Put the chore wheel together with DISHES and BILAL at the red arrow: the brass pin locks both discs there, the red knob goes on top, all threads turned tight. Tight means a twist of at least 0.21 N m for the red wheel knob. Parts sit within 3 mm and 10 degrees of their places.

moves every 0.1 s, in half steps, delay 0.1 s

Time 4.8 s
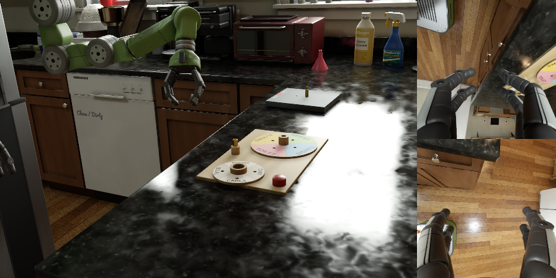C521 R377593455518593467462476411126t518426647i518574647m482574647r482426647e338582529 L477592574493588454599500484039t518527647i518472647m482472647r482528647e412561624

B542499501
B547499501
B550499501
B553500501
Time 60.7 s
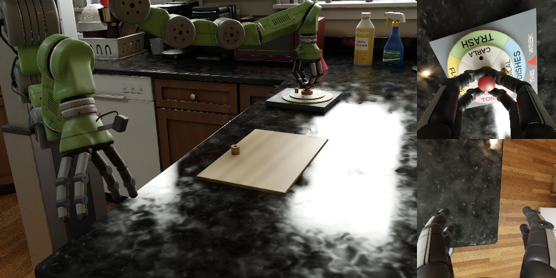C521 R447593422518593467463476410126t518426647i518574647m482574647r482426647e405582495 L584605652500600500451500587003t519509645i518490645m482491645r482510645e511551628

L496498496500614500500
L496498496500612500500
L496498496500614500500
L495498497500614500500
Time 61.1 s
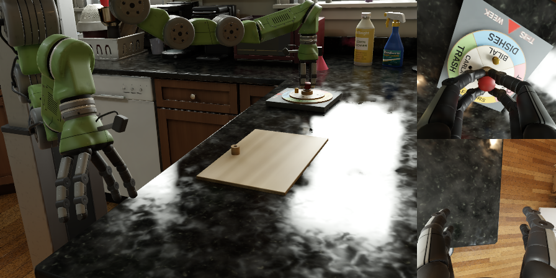C521 R447593422518593467463476410126t518426647i518574647m482574647r482426647e405582495 L584605652500600500521500598003t519509645i518490645m482491645r482510645e511549628

L496498498498616499500
L497498496498616499500
L497498496501614498500
L497498496501612498500
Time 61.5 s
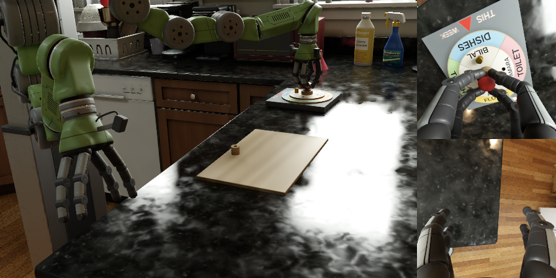C521 R447593422518593467463476410126t518426647i518574647m482574647r482426647e405582495 L584605652500600499587501549003t519509645i518490645m482491645r482510645e511546628

L497498496500614500500e499496497
L497498496500614500500
Re501498498 L497498496500614500500e500504500
L497498496500614500500
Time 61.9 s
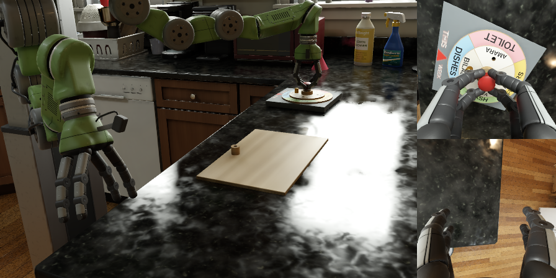C521 R447593422518593467463475410126t518426647i518574647m482574647r482426647e405582495 L584605652500600500595500469003t519509645i518490645m482491645r482510645e511544628

L497498496498614499500
L497498496498614499500
L496498496501612498500i501514494m501513494r501485493
L497498496501604498500
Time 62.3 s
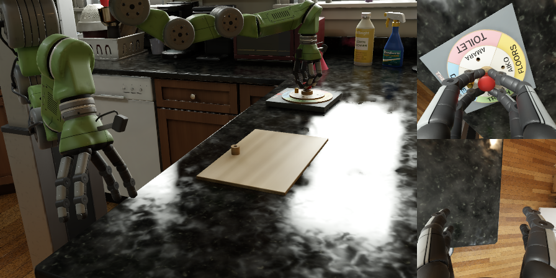C521 R447593422518593467463476410126t518426647i518574647m482574647r482426647e405582495 L584605652500600500541500409003t519509645i518490645m482491645r482510645e511542628

L497498496500592500500
L497498496498556499500
L497498496498522499500
hold
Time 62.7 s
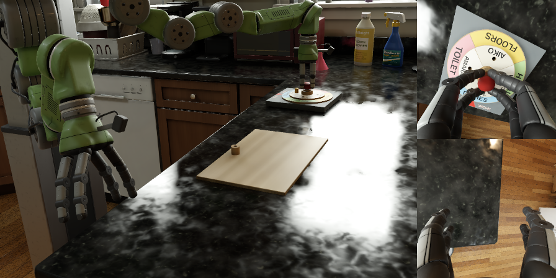C521 R447593422518593467463476410126t518426647i518574647m482574647r482426647e405582495 L584605652500600500479500402003t519509645i518490645m482491645r482509645e510539628

hold
L497496496t499494498i501511495m501510495r501489495
L496494498t500498500i500504499m500504499r500496499e503504499
L498492499t500501500i500499500m500499500r500501500e503508499
L498492499500492500500i500499500r500501500
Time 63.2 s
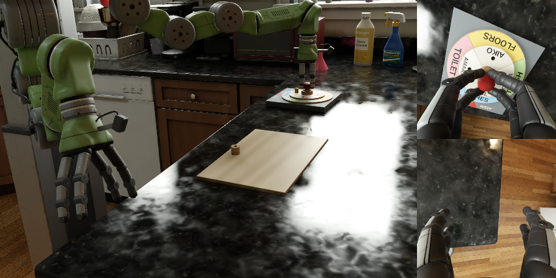C521 R447593422518593467463475410126t518426647i518574647m482574647r482426647e405582495 L584605652500600499478499403004t519509645i518489645m482490645r482510645e510539628

L498492499500460500500t500502499i500498499m500499499r500502499
L498492499500426500500t500502500i500498500m500498500r500502500
L497494501500404500500t500503500i500497500m500498500r500503500
L497496501502394501500i500497500m500499499r500503500
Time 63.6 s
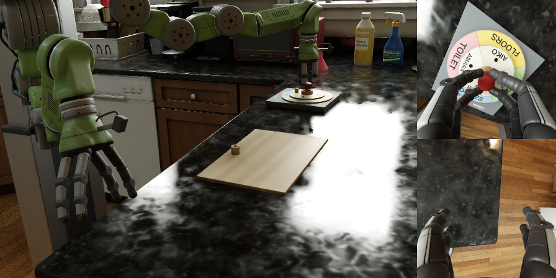C521 R447593422518593467463476410126t518426647i518574647m482574647r482426647e405582495 L584604652500600499515499401010t519512645i518486645m482486646r482513645e511542628

L496498498502388501500
L496498498500388500500i500499500
L498498499500388500500
L497498501500388500500r500499500
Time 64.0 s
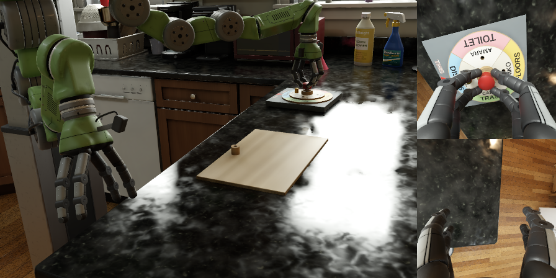C521 R447593421518593467463476410126t518426647i518574647m482574647r482426647e405582495 L584604652500600499576500435014t519514645i518484645m482485645r482515645e511546628

L496498498500388500500m500501500
L496500498500388500500
L496498498500388500500
L496498498499388502500
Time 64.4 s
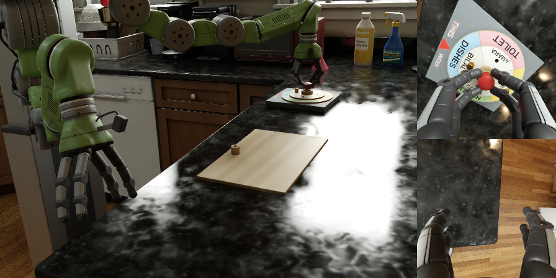C521 R447593422518593467463476410126t518426647i518574647m482574647r482426647e405582495 L584604652501600500597500523014t519514645i518484645m482485645r482515645e511551628

L496498500499388502500
L497496501500388500500m500499500r500501500
L497498501500388500500t500501500
L496498498500388500500
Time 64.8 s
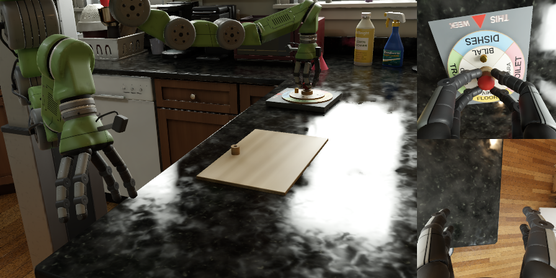C521 R447593422518593467463476410126t518426647i518574647m482574647r482426647e405582495 L584604652500600500548500588014t519514645i518484646m482485645r482515645e511553629

L496498498500388500500
L496496498499388502500
L496496498499388502500
L496498498500386500500
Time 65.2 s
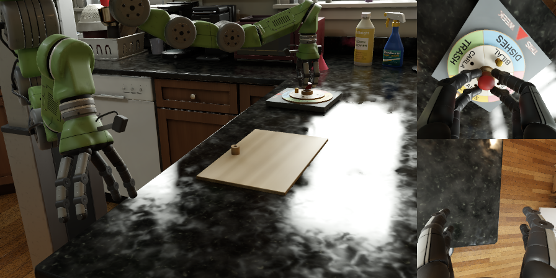C521 R447593422518593467463476410126t518426647i518574647m482574647r482426647e405582495 L584604652500600499467500595015t519515645i518484646m482484645r482515645e512554629

L498498499500388500500t499501501i500499501m500499501r500501501
L496496500500388500500t499502501i500498501m500498501r500502501
L496496500500388500500t499502501r500502501
L496498498500388500500
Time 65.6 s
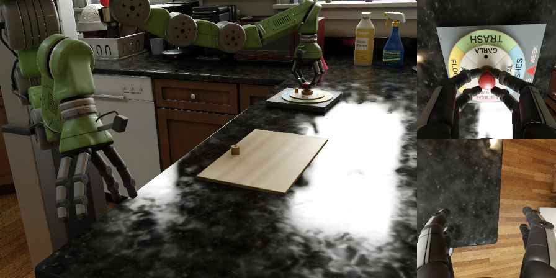C521 R447593422518593467463476410126t518426647i518574647m482574647r482426647e405582495 L584604652500600500413500548017t519517646i518483646m482483646r482516646e512555629

L498498499500388500500t500501500r500501500
L496498498500390500500m500499500r500501500
L496498498500396500500t500501500
L496496498500410500500i500499500
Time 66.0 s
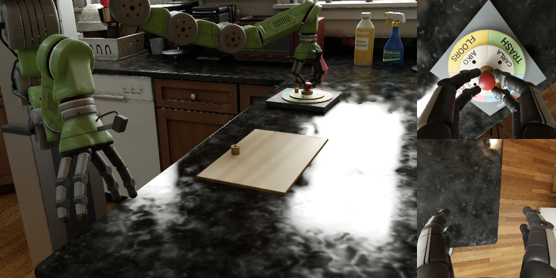C521 R447593422518593467463476410126t518426647i518574647m482574647r482426647e405582495 L584604652500600500409500459019t518518646i518482646m482482646r482518646e512556629

L496498498500446500500
L497498501500480500500
hold
L496496498
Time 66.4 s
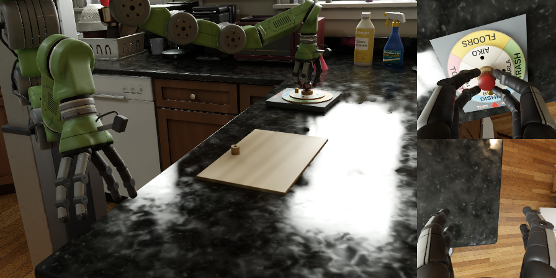C521 R447593422518593467463476410126t518426647i518574647m482574647r482426647e405582495 L584604652500600500428500431021t518518646i518481646m482482646r482518646e512555629

hold
hold
Lt500498500i500502500m500502500r500498500
Lt500495500i500505500m500504500r500496500
L496498500500502500500r500496500
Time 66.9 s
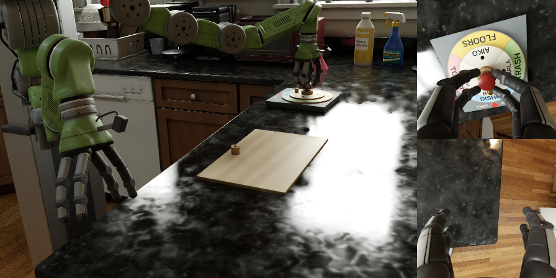C521 R447593422518593467463476410126t518426647i518574647m482574647r482426647e405582495 L584604652500600500427500431019t518517646i518482646m482483646r482517646e512556629

L496498500500508500500t500495500i500505500m500504500r500496500
L497496501501538498500t500501500i500505500m500504500r500495500
L498496499501574498500t500501500m500504500r500500501
L496498498500598500500t500494498i500508497m500507498r500492497
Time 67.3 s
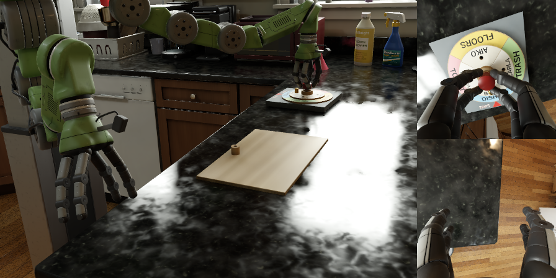C521 R447593421518593467463476410126t518426647i518574647m482574647r482426647e405582495 L584604652500600500415500447011t518514647i518487647m482487646r482514647e512556629

L496500498500608500500t500482492i500521489m500520490r500476488
L496498500500610500500t500474486i500534478m500533479r500464478
L496496500500612500500
L497494501500612500500t499480489i500530482m500528483r500471482
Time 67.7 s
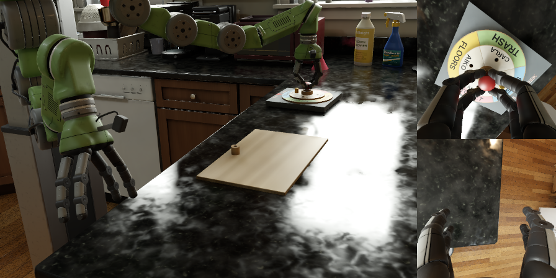C521 R447593422518593467463476410126t518426647i518574647m482574647r482426647e405582495 L584605652500600500401500513002t519509645i518491645m482491645r482510645e512555629

L496494500501614498500t498485492i500527484m500525485r500472484
L496494500499614497500t498488493i500525485m500523486r500474485
L497494501500612500500t498489494i500524487m500521488r500476487
L497494501500612500500t498490495i500522488m500520489r500478488
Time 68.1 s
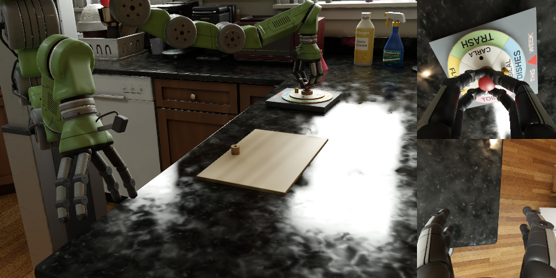C521 R447593421518593467463476410126t518426647i518574647m482574647r482426647e405582495 L584605652500600500443500582000t520505643i518491645m482492645r482510645e511555628

L497494501500612500500t498491495i500521489m500519490
L497494501500612500500m500518490r500479489
L497496501501612498500t498492496i500520490m500517491r500480490
L497496501501612498500i500519490r500481490
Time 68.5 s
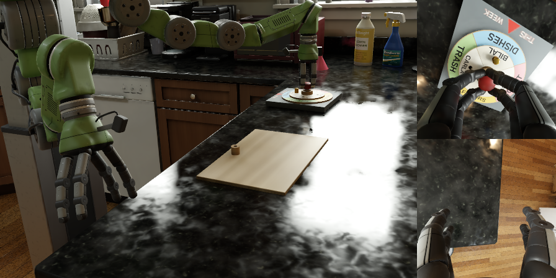C521 R447593421518593467463476410126t518426647i518574647m482574647r482426647e405582495 L584605652500600500522500597000t521505644i518491645m482492645r482510645e511553628

L497496501500614500500m500516491
L499496502500614500500t498492496i500518491m500516492r500482491
Re501498498 L499496502501612498500t498493496e502494501
L497496501501612498500i500518491m500516492
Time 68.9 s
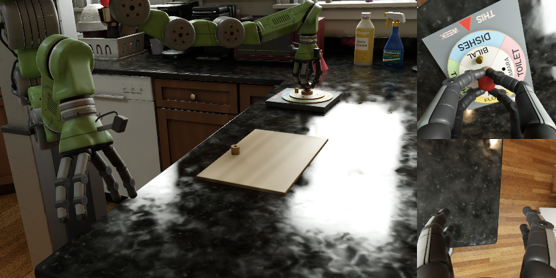C521 R447593421518593467463476410126t518426647i518574647m482574647r482426647e405582495 L584605652500600500587501549000t520505644i518491645m482491645r482510645e511550628

L497496501501612498500
L500496500500614500500
L500496500500614500500
L500496500501612498500t498492496i500519490m500517491r500481490
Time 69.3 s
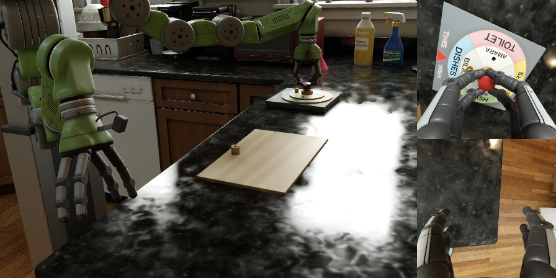C521 R447593421518593467463476410126t518426647i518574647m482574647r482426647e405582495 L584605652500600500595500468000t520505644i518491645m482491645r482510645e511549628

L498496499499612497500
L498496499500614500500
L498496499500612500500
L498496499501604498500
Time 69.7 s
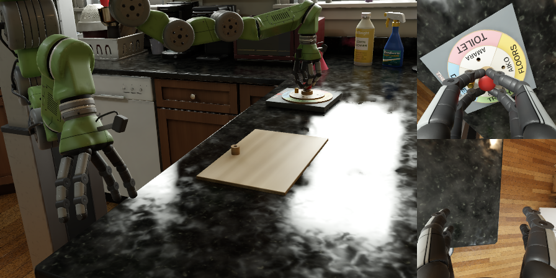C521 R447593422518593467463476410126t518426647i518574647m482574647r482426647e405582495 L584605652500600500540500408000t520505644i518491645m482492645r482510645e511545628

L498496499501590498500
L498496499500554500500
L498496499500520500500
hold
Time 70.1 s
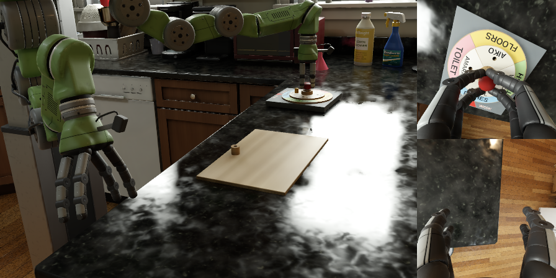C521 R447593422518593467463476410126t518426647i518574647m482574647r482426647e405582495 L584605652500600500479500402000t520506644i518491645m482492645r482510645e511542628

Lt498493496i500517491m500515492r500482491
Lt499492496i500518491m500516492r500481491
Lt499497498i500512494m500510495r500487494
Lt499506501i500500499m500499500r500499499
L497494496t499512503i500492502m500491502r500507501
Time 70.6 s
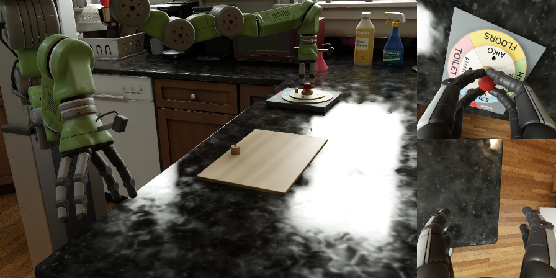C521 R447593422518593467463476410126t518426647i518574647m482574647r482426647e405582495 L584605652500600500477500403000t521507644i518491645m482492645r482511645e511541628

L497494496500492500500t499512503i500490502m500490502r500508501
L496494498500460500500t498510502i500490502m500489502r500508501
L496496498500426500500t499504501i500495501
L496498498500404500500t499500500i500499500m500498500r500501500
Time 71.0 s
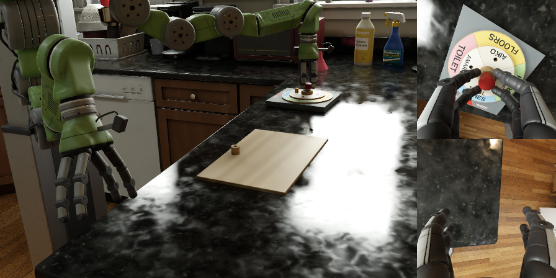C521 R447593421518593467463476410126t518426647i518574647m482574647r482426647e405582495 L584604652500600500497500400022t519520647i518481647m482481647r482519647e511542628

L496498500500392500500m500501500r500499500
L496500500500388500500
L496500498500388500500
L496498498500388500500i500501500m500501500
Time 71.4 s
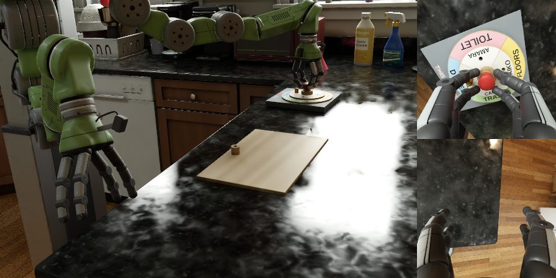C521 R447593422518593467463476410126t518426647i518574647m482574647r482426647e405582495 L584604652500600500576500435022t518519647i518481647m482481647r482519647e511547628

L496498498500388500500
L496498498500388500500
L497496501500386500500
L496496498500388500500
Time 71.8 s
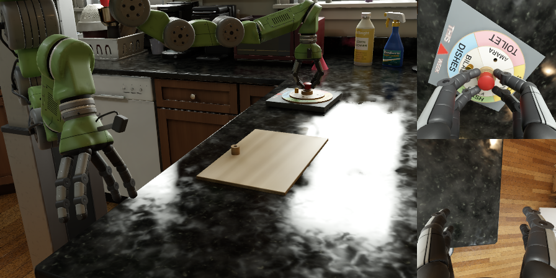C521 R447593422518593467463476410126t518426647i518574647m482574647r482426647e405582495 L584604652500600500600500502021t518519647i518482647m482481647r482519647e511550628

L496498498500388500500
L496498498499388502500
L497496501499388502500
L497496501500388500500
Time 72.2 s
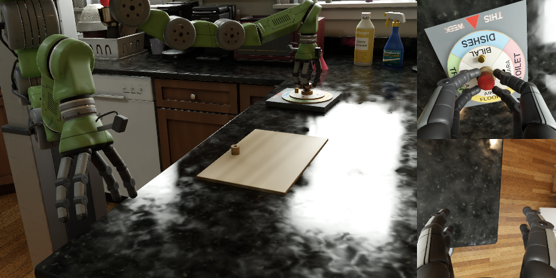C521 R447593422518593467463476410126t518426647i518574647m482574647r482426647e405582495 L584604652500600500565500576021t518519647i518482647m482482647r482519647e511553628

L496498498500388500500
L496498498500386500500
L496498498500386500500
L496498498500388500500
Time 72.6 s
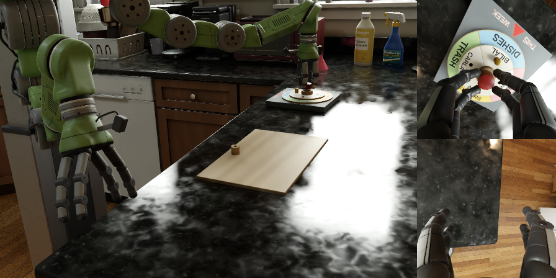C521 R447593422518593467463476410126t518426647i518574647m482574647r482426647e405582495 L584604652500600500487500599021t518519647i518482647m482482647r482519647e512554629

L496496498500388500500
L496496498500388500500
L496498498500388500500
L496498500499388502500
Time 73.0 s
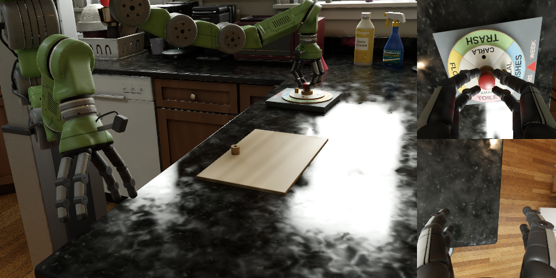C521 R447593422518593467463476410126t518426647i518574647m482574647r482426647e405582495 L584604652500600500418500557021t518519647i518482647m482482647r482519647e512556629

L497496501500388500500
L498496499500388500500
L496500498500388500500
L496498498500396500500
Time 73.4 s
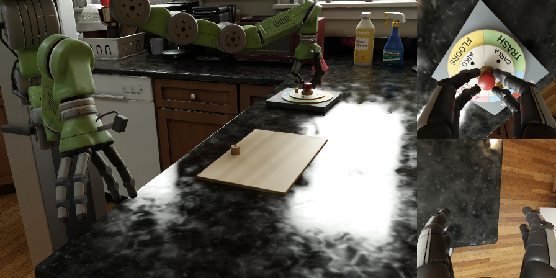C521 R447593422518593467463476410126t518426647i518574647m482574647r482426647e405582495 L584604652500600500402500479021t518519647i518482647m482482647r482519647e512555629

L496496498500410500500
L496496498501446498500
L496498500501480498500
hold
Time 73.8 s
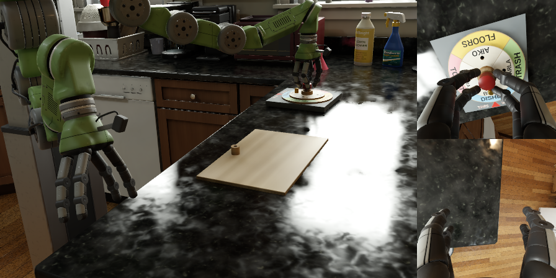C521 R447593422518593467463476410126t518426647i518574647m482574647r482426647e405582495 L584605652500600500427500432021t518519647i518482647m482482647r482519647e512556629

hold
Lt500497500i500503500m500503500r500497500
Lt500495500i500505500m500505500r500495500
Lt500495500i500505500m500505500r500495500
L496496498500508500500t500495500i500506500m500505500r500495500
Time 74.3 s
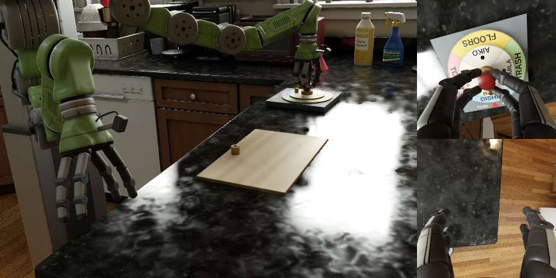C521 R447593422518593467463476410126t518426647i518574647m482574647r482426647e405582495 L584604652500600500427500432013t518515647i518485647m482485647r482515647e512556629

L496496498500538500500t500499500i500501500m500501500r500499500
L498498499500574500500t500491496i500513494m500513494r500487494
L498498499500596500500t500484492i500523488m500523488r500477488
L496498498500608500500t500481490i500528484m500527485r500471484
